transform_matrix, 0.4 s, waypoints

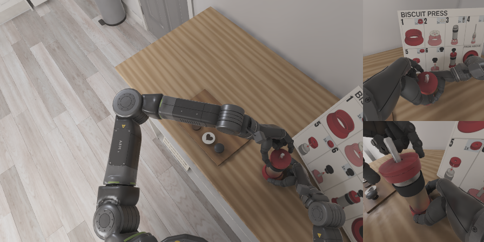R 555 127 882, -39 66 -64, 86 51 1, 58, tips 16 9 124, 24 79 125, 7 84 125, -10 43 56, -22 41 51. L 551 135 1009, -3 -57 -82, -100 4 1, 45, tips 15 -5 124, 15 -88 125, 6 -44 74, -10 -41 65, -22 -40 58. Base. Camera 224 -10 1804, 16 47 -87, 84 -52 -13
right matrix: -0.329 0.862 -0.385 0.555 0.551 0.506 0.663 0.127 0.767 0.006 -0.642 0.882; gripper: 0.058; thumb: 0.016 0.009 0.124; index: 0.024 0.079 0.125; middle: 0.007 0.084 0.125; ring: -0.010 0.043 0.056; little: -0.022 0.041 0.051
left matrix: -0.031 -0.999 -0.030 0.551 -0.820 0.042 -0.571 0.135 0.571 0.007 -0.821 1.009; gripper: 0.045; thumb: 0.015 -0.005 0.124; index: 0.015 -0.088 0.125; middle: 0.006 -0.044 0.074; ring: -0.010 -0.041 0.065; little: -0.022 -0.040 0.058
base: 0.000 0.000 0.000

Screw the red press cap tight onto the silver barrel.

right matrix: -0.328 0.862 -0.387 0.554 0.551 0.507 0.663 0.127 0.767 0.004 -0.641 0.881; gripper: 0.042; thumb: 0.016 0.030 0.121; index: 0.023 0.070 0.124; middle: 0.006 0.073 0.123; ring: -0.010 0.043 0.055; little: -0.021 0.041 0.052
left matrix: 0.446 -0.843 0.300 0.549 -0.689 -0.537 -0.486 0.133 0.571 0.010 -0.821 1.008; gripper: 0.046; ring: -0.010 -0.041 0.066; little: -0.021 -0.039 0.060
